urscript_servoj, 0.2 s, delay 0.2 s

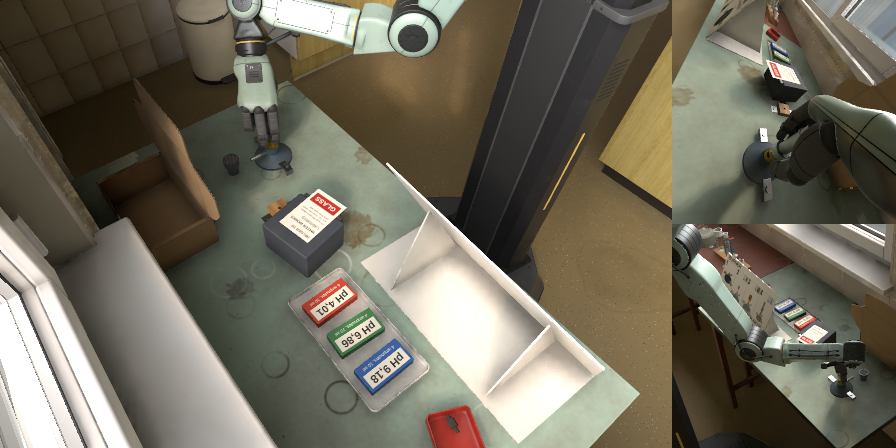R joints 40 20 78 37 -106 -99, 506 -214 84, 1 0 -100, 40 92 0, 37, tips 20 28 148, 31 84 150, 8 84 150, -13 49 80. Torso joints 732. Camera 782 594 855, -29 -52 -80, -87 49 0
servoj([0.7059, 0.3440, 1.3573, 0.6483, -1.8475, -1.7359])
rq_move(173)
set_thumb([0.020, 0.028, 0.148])
set_index([0.031, 0.084, 0.150])
set_middle([0.008, 0.084, 0.150])
set_ring([-0.013, 0.049, 0.080])
set_torso([0.732])

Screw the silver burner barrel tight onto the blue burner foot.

servoj([0.6982, 0.3610, 1.3322, 0.6403, -1.8680, -1.7639])
set_middle([0.008, 0.085, 0.150])
